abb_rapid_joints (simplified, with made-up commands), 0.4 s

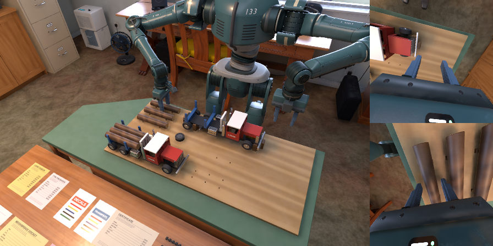R joints 62 65 -95 119 -116 70 -32, 339 -271 36, 0 0 -100, 100 1 0, 48. L joints 111 71 -120 123 -90 78 -129, 365 306 187, 0 0 -100, -1 100 0, 50. Torso joints 502. Base. Camera 1116 342 845, -61 -39 -69, -49 87 -6
T_ROB_R: MoveAbsJ [61.9,65.1,-94.9,118.9,-116.1,69.8,-31.8], v10, fine, tool0;
T_ROB_R: g_MoveTo 47.6;
T_ROB_L: MoveAbsJ [111.0,71.4,-120.5,123.1,-90.1,77.8,-129.4], v10, fine, tool0;
T_ROB_L: g_MoveTo 49.9;
Set_torso [502.0];
Set_base [0.0,0.0,0.0];

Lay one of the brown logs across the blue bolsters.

T_ROB_R: MoveAbsJ [61.6,64.9,-95.0,118.6,-116.5,69.5,-31.7], v10, fine, tool0;
Set_base [0.1,0.0,0.0];
